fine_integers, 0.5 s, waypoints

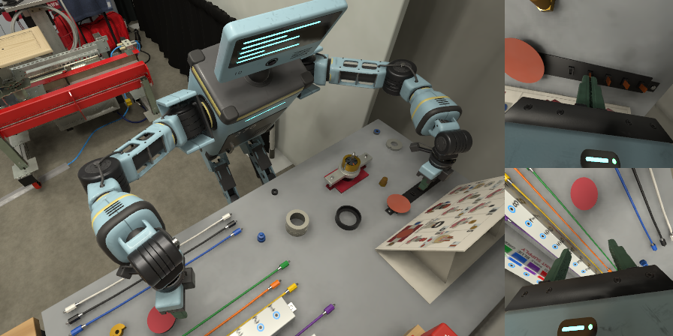R 536 -503 181, 0 0 -100, -90 44 0, 70. L 626 338 34, 0 0 -100, 1 100 0, 2. Base. Camera 818 -472 884, -54 34 -77, 57 82 -4
53642,-50288,18147,-16608,26662,-1,6975,62646,33792,3414,-193,-31408,-4,190,0,0,0

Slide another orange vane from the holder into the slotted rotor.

53614,-50294,18158,-16604,26659,8,6975,59930,31614,9444,1206,-31401,-5,0,4,-5,3
